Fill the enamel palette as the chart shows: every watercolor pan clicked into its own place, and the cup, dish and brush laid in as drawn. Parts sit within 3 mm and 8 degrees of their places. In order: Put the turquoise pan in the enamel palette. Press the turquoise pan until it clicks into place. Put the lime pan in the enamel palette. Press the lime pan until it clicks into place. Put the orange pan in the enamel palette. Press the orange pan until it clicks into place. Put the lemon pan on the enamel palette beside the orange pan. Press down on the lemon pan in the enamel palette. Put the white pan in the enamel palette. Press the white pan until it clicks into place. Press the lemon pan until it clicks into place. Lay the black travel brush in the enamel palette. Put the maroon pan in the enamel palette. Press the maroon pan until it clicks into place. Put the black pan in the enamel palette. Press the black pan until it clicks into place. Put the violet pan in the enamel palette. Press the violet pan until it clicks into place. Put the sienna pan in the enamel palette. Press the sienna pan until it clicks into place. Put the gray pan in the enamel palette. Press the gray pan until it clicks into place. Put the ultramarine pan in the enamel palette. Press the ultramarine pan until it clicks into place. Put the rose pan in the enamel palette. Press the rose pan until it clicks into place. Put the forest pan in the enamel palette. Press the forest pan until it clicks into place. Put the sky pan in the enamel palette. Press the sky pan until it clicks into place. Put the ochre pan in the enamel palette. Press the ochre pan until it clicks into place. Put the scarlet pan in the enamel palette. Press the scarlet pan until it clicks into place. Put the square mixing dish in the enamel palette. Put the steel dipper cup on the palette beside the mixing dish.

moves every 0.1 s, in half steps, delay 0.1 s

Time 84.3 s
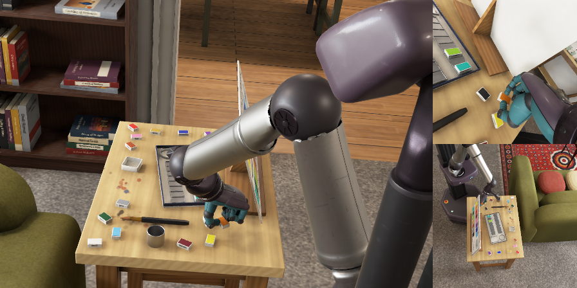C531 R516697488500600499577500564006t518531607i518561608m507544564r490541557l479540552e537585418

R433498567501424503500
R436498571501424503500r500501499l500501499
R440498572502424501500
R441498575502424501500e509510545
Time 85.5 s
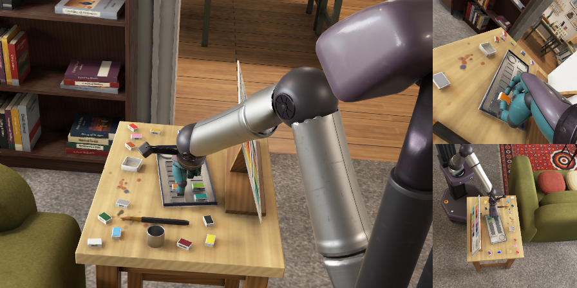C531 R493697518500600500487500599006t518531607i518561608m507545563r490542556l478542551e541590436

R502504501
hold
hold
hold
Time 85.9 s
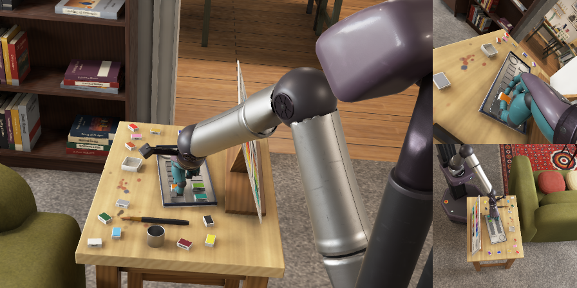C531 R492698518500600500485500599006t518531607i518561608m507545563r490542556l478542551e541590437

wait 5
R503508499500496500500
R501516498500492500500t499505497i501494497r500501500
R501518498t500502499i501498499
R501514498t500499500i500501500r500499500
R503508499t500496500i499503500r500499500
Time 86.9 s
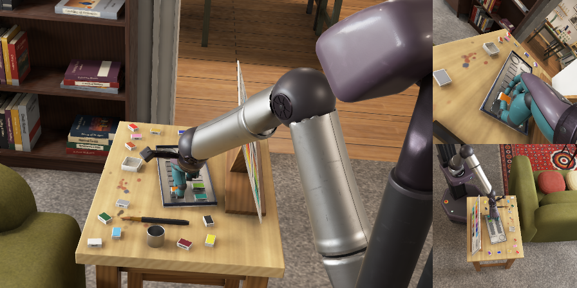C531 R492700518500600500482500598007t518532606i518561608m507545563r490543556l478542551e540591438

R503502499t500495501i499504500
R503490499t500497500
R503478499t500505500i501494500m500499512r500499510l501497509
Ri501494499
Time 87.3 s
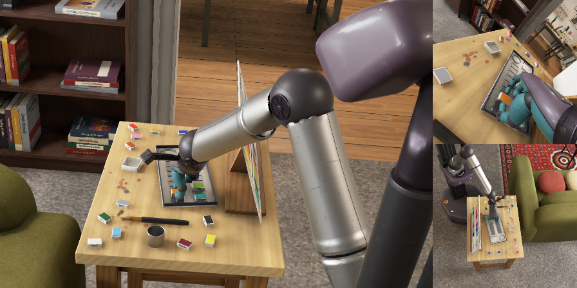C531 R492701518500600500481500598013t518527607i517565608m507545563r490542556l478542551e540591438

R503488497i501494500
R503498497i501494500
R503504497t500501500
R503512499t500502500i501494500
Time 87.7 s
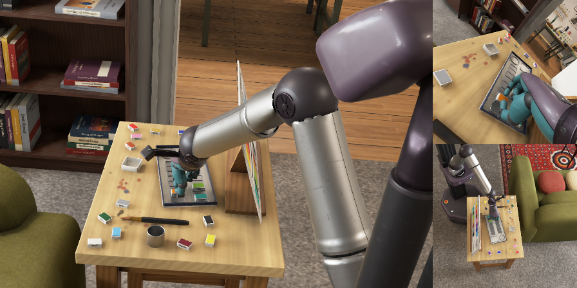C531 R492699518500600500482500598002t518533607i519557608m507543574r490541566l479539560e542590437

R503520499t500503499i500495499
R503526499t500504499
R502528496t500504500
R503528497t500503501
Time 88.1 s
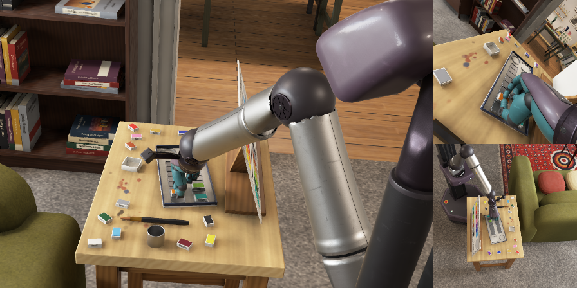C531 R492700518499600500481499598000t518536605i519551607m507544575r490541566l479539560e540591437

Rt500503501
hold
hold
R504502495t500497502i499508502
R505482493t500496502i499510502
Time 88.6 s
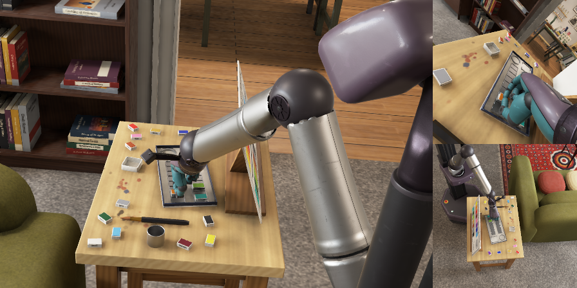C531 R492701518499600501482499598000t518539605i519551606m507544575r490541566l479539560e540591437

R511474485499502497500t500495503i498511503
R517470470501508498500t500491502i498512502
R530478443500514500500t499485500i498514500
R545488419500522500500t499488499i499510499e511468433
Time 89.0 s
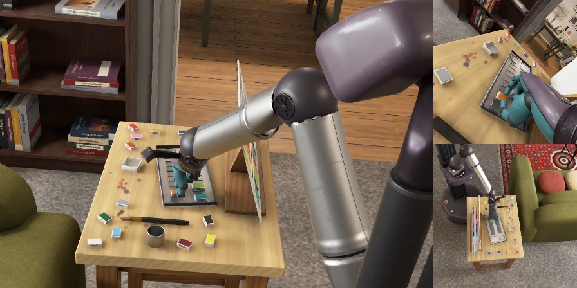C531 R493698516500600500483500599005t518534607i518563608m507544575r490541566l479539560e542589435

R556496396500528500500
R565498380500532500500i500501500
R570498373500534500500t500499500
R570498373500534500500
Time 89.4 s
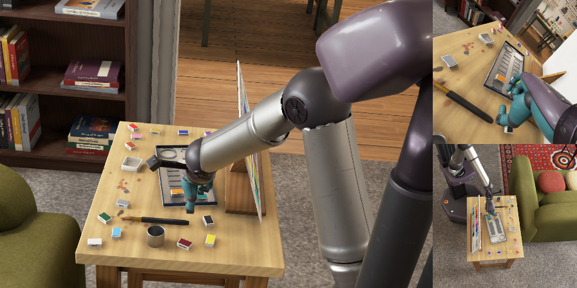C531 R501697501500600500496500600021t517522606i517573607m507544575r490541566l479539560e543584423

R563500390500532500500
R553502409498526499500
R537504437498518499500
R523508460498512499500
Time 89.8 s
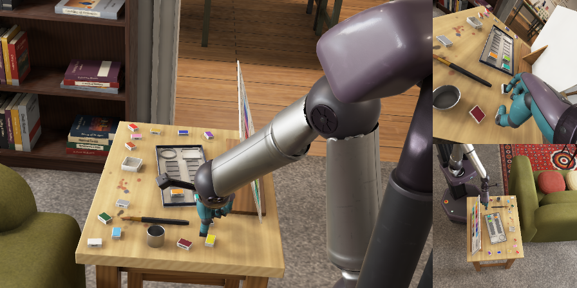C531 R510697483499600501514499599022t517521606i517573608m507544575r490541566l479539560e549579411

R513508479
R506508490
hold
hold
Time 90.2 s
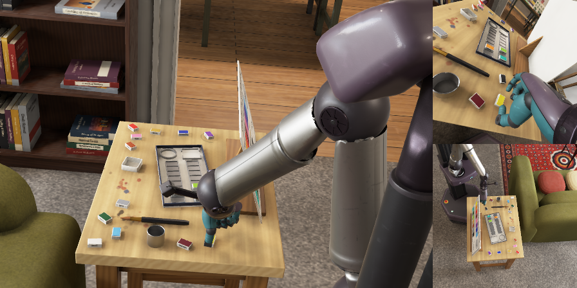C531 R513698478500600500519500598022t517521606i517573608m507544575r490541566l479539560e551579409

hold
hold
R503512499
R503522499
R503528499
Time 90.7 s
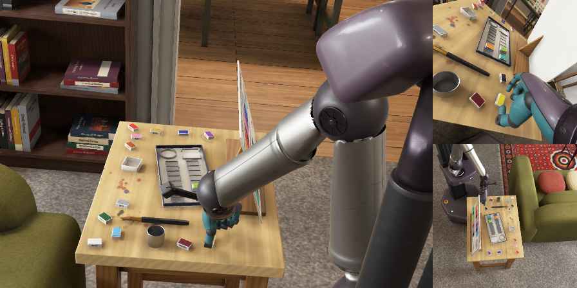C531 R513699478500600500519500598022t517521606i517573608m507544575r490541566l479539560e550579410

R503526499t500505500i500495500
R503520499
R503512499i501495500
Ri501495500
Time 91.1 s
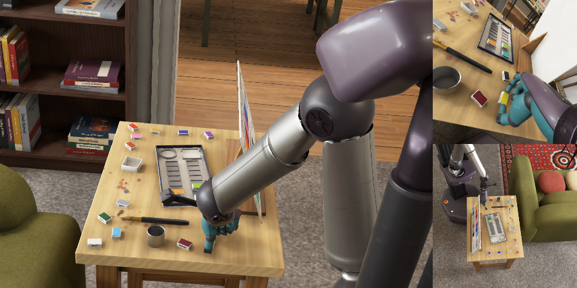C531 R513703478500600500519500598016t517525606i517568608m507544575r490541566l479539560e546581411

R503500499t500498500i500499500
R503500499t500501499i500496498m500500498r500500499l500501499
Rt501505498i501494497m500500497r500500497l500500497
R503492499t501507498m500500497l501500497
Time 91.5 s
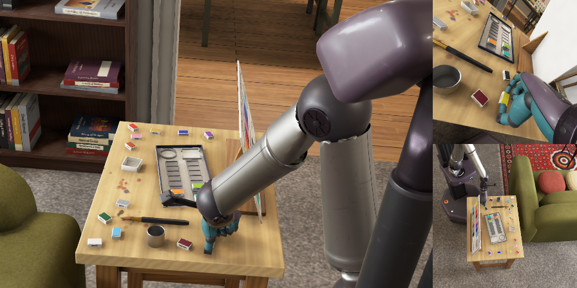C531 R513703478500600500519500598016t517524606i517567608m507544574r490541566l479539559e546581411

R502482501t500508498i501492498m500500497r500500497l501500497
R499470508500506500500t500508498m500500497r500500497l501501497
R493464517500516500500m500500497
R483466530500530500500m500500497r500500497l500500498
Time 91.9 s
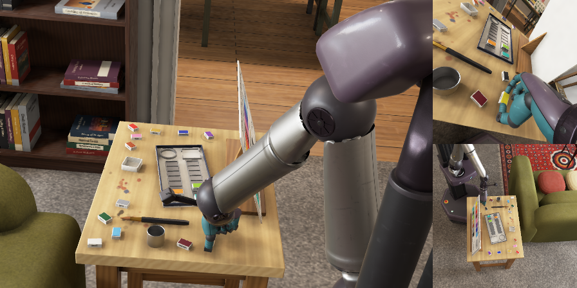C531 R513701478500600500520500598014t517526607i517566608m507544570r491541562l479539556e547580411

R476472542500544500500i502492496m500500497r499500497l500500498
R468482556500558500500
R462492564500570500500m500500497r500501498l500501498
R458496569500576500500
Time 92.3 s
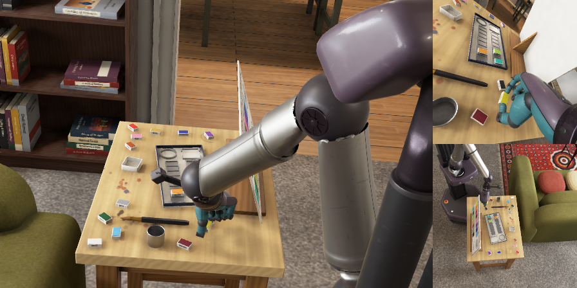C531 R510697484500600500540500592014t517526607i518566608m507544567r490540558l479540553e544581413

R457500571500578500500
R457500573500578500500m500501498r499501499l500501499e418566572
R457500573500578500500
R457500571500576500500
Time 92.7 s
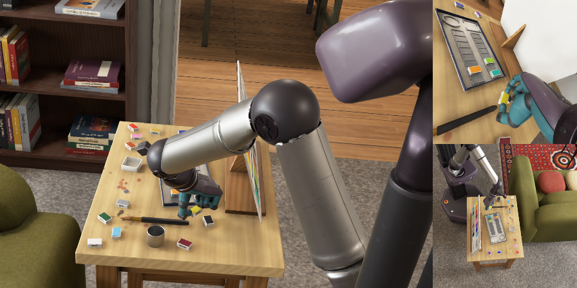C531 R503696496500600500574500567014t517526607i518566608m507544564r490541557l479541552e530590422

R459500567499572502500r500501499
R465500559499562502500
R473500549499550502500
R482502534500536500500
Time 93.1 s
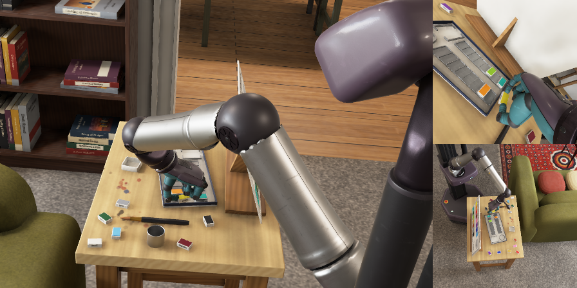C531 R495696508500600500596500529015t517526607i518566608m507545563r490543556l478541551e518606437

R489506521500522500500
R495506511
R500506504
hold
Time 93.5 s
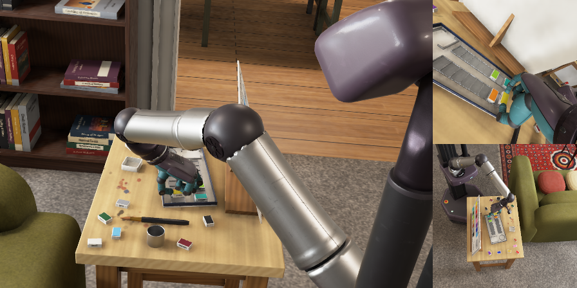C531 R493697512500600500599500516015t517526607i518566608m507545563r490543556l478541551e516610440

hold
hold
hold
R502508501500504500500
R502516501500506500500t501506497i500494498
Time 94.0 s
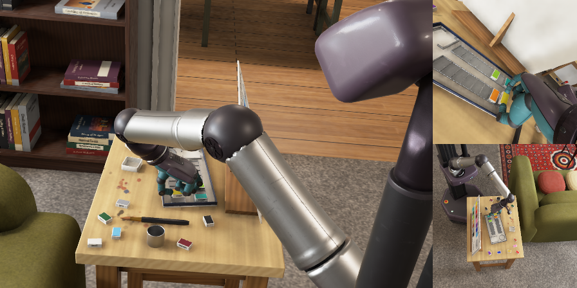C531 R493698512500600500599500516015t517526607i518566608m507545563r490543556l478541551e516610440

R501518503500506500500t500502499i500498499
R502514501t500499500i500501500
Rt499496501i500503500
R503502499t499495500i500504500
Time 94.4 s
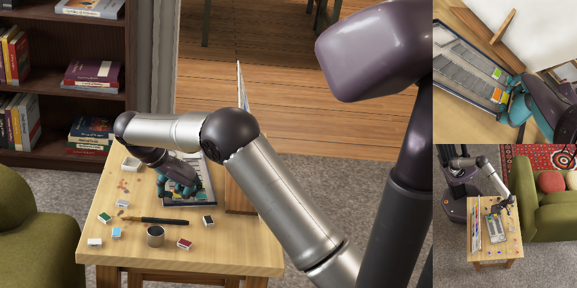C531 R493700512500600500599500513015t517526607i518567608m507545563r490543556l478541551e515612442

R503490499
R501480498t501506499i500495500m500499511r500498510l501498509
R501480498t501511499
R498490499
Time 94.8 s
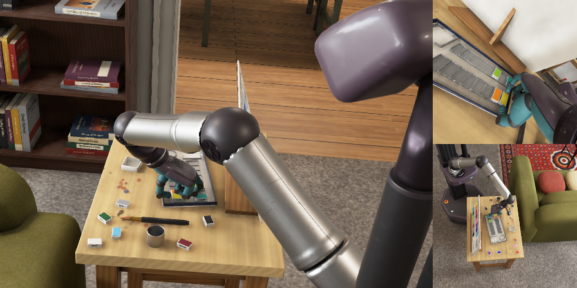C531 R493700512500600500599500513019t517522607i518569608m507544565r490542558l479541553e515612441

R498498499t500502500i500495500l500500502
R500504500
R501512498t500499500
R503520499t500502500
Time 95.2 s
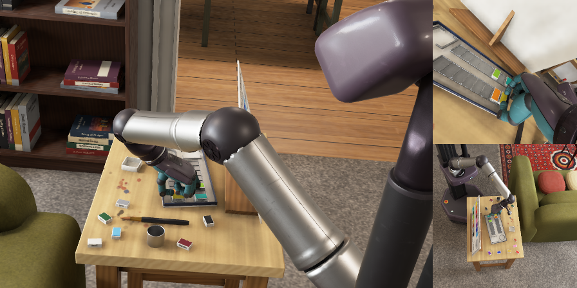C531 R492699512500600500599500513008t517530607i518562608m507544574r490541566l479539560e515612441

R503526499
R501530498t500501499i500498500r500500499l500500499
R501532498t501503498i501495499m500500497r500500497l500500498
Rt501505498i501493498l501500497
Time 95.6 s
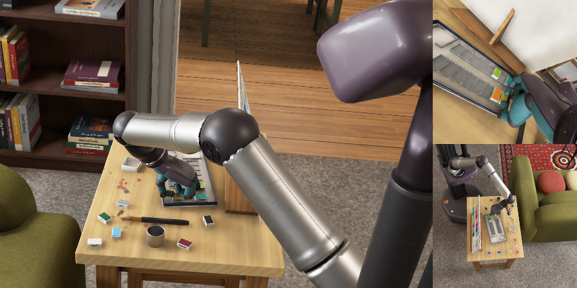C531 R493700512500600501599499513005t517532605i518560606m507544574r490541566l479539560e514613441

Rm500500497r500500497
Rm500500497r500500497l501501497
Rm500500497
R496524500i500496502m500500497r500500497l500500498
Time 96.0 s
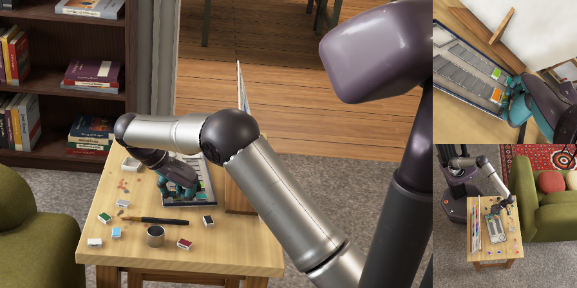C531 R493701512501600501599499512000t517536602i519558603m507544569r490541562l479540556e514613441

R496520500t501501502l500500498
R496502500t501499503i500499503m499500500r500501500l501500500
R494482500t500495504i499503504m500500502r500500503l500500503
R485474489501500503500t500493504i499506504m500500502r500499504
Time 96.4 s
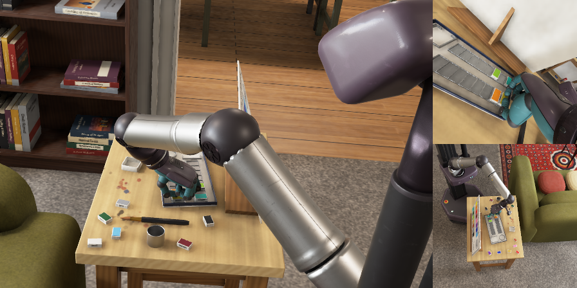C531 R493700512501600501599499513000t518537604i519558604m506544568r490541560l479540554e514613441

R476474475506500502500t499491502i498509503m500500502
R457478452510500502500t499489501i498513501m500500505r500500502l500500502
R438486431514500502500t499490501i499509500r500500502
R416494411520500504500m500500504l500500502
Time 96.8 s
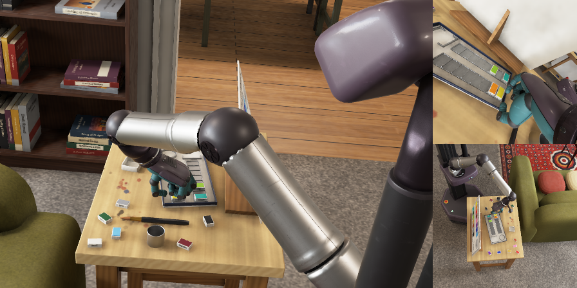C531 R486697506499600505599500513019t517524607i517571608m507544573r490540564l479540558e513610436

R403498395524500504500t500498500r500500502
R394500386526500504500t500500499l500499501e464504426
R391500383526500504500
R392500386524500504500
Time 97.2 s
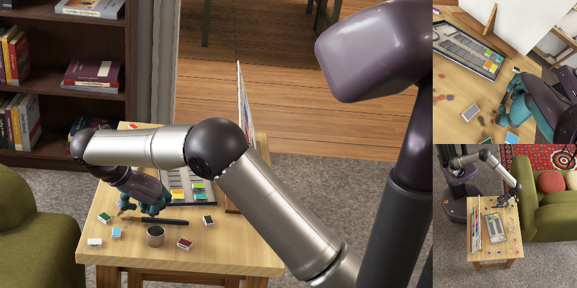C531 R472697492498599517599500513021t517522607i517572608m506544574r490540566l478539560e508610427

R398500390524500504500
R412500405523500503500
R429500421518500503500
R451504445512500503500
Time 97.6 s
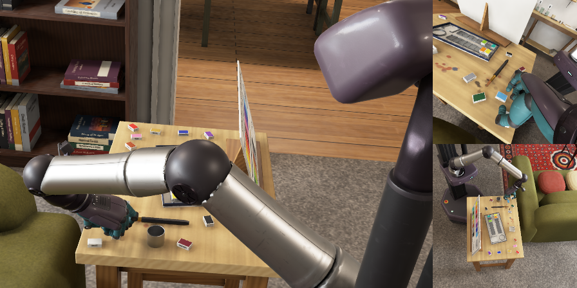C531 R454697475496595531599500513021t517522606i517572608m506544574r490540566l478539560e501615414

R469508465
R485508483504500502500
R495506491
R500504496
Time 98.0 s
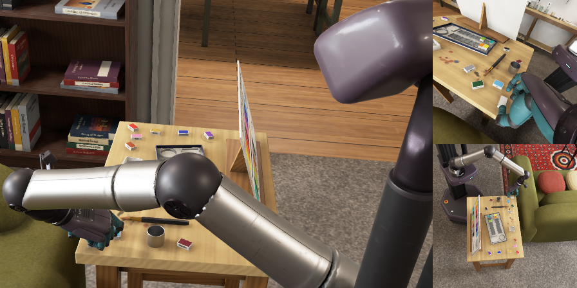C531 R450698471496594534599500512021t517522606i517572608m506544574r490540566l478539560e499617412

hold
hold
hold
R503510499
R503522499
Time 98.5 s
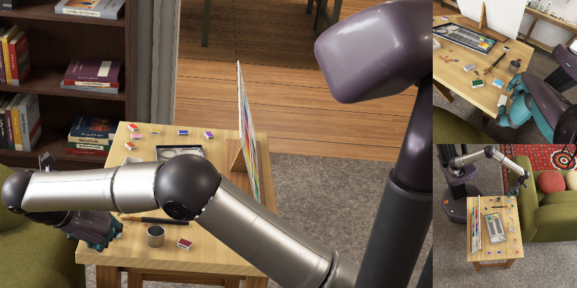C531 R450698470496594534599500513021t517522606i517572608m506544574r490540566l478539560e499617411

R503528499
R503526499t500505500i500495500
R503518499
Ri500495500
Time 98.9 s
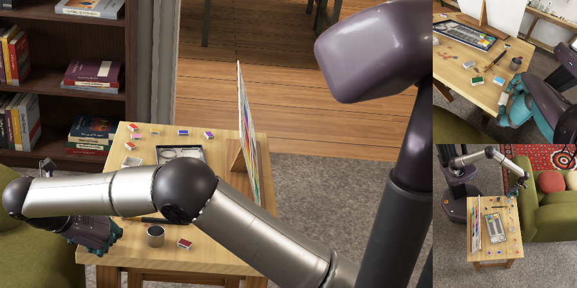C531 R450702470496594534599500513020t517522606i517571608m506544574r490540566l478539560e498619412

Ri500495500
R502500501t500499499i500499499
Rt500502499i501496498m500500498r500501498l501501498
Rt500505498i501494497m500500497r500500497
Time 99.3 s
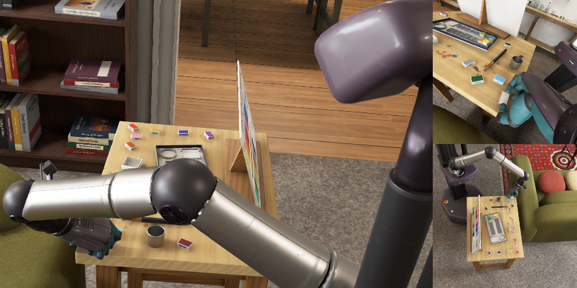C531 R450704470496594534599500513016t517525606i517567607m506544574r490540566l478539560e497620412

R503490499t500506498m500500497l501500497
R504480502t500507498i501492498m500500497r500500497l500500497
R511470511500498500500m500500497r500500497
R519464527m500500497r500500497l500500498
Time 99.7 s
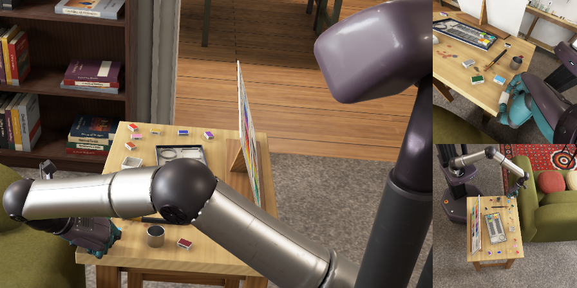C531 R450703470496594534599500513014t517526606i517567607m506544571r490540563l479539556e497619412

R536466554m500500497r500500497l501501498
R549472579
R565482603t501507497m500500497r500501497l500501498
R576490620
